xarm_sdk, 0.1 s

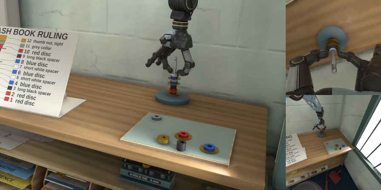R 854 -310 113, 1 4 -100, 11 99 4, 25, tips 0 -25 158, 30 123 158, 0 23 160, -30 123 158. Base. Camera -73 -927 385, 73 61 -32, 65 -76 5
arm.set_servo_cartesian([853.5, -309.7, 113.3, 177.6, 0.2, 173.4])
arm.set_gripper_position(140)
arm.move_thumb(0.0, -25.5, 157.9)
arm.move_index(30.3, 123.4, 158.0)
arm.move_middle(0.0, 22.9, 160.4)
arm.move_ring(-30.3, 123.3, 158.1)
base.move(0.0, 0.0, 0.0)

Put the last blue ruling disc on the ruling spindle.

arm.set_servo_cartesian([853.7, -309.8, 119.1, 177.6, 0.2, 173.4])
arm.set_gripper_position(150)
arm.move_thumb(0.0, -26.5, 157.8)
arm.move_index(30.3, 123.8, 157.5)
arm.move_middle(0.0, 24.9, 160.4)
arm.move_ring(-30.3, 123.8, 157.6)
